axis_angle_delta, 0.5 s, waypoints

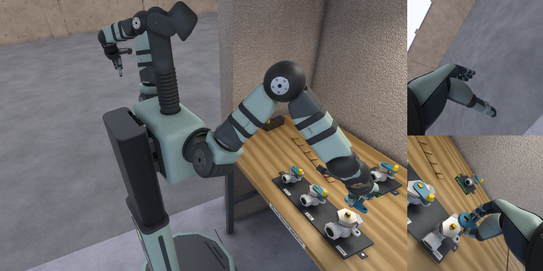R 388 -483 168, 0 -1 -100, 100 -4 0, 22, tips 13 22 105, 20 58 106, 6 56 105, -8 36 47. L 75 630 319, 0 3 -100, -31 -95 -2, 81, tips 13 10 103, 18 -89 104, 3 -89 105, -11 -90 102. Base. Camera -238 -703 810, 41 70 -58, 84 -54 -7

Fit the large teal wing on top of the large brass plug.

right position: -0.2 -1.5 -4.4; rotation: -0.16 0.04 -0.99 2.5; gripper: 0.8; thumb: 0.2 1.6 -0.4; index: -0.1 -0.9 -0.2; middle: -0.1 -0.6 -0.2; ring: 0.0 0.0 0.0
left position: -0.1 -0.1 0.0; rotation: 0.91 -0.35 0.20 0.1
base: 0.0 0.0 0.0
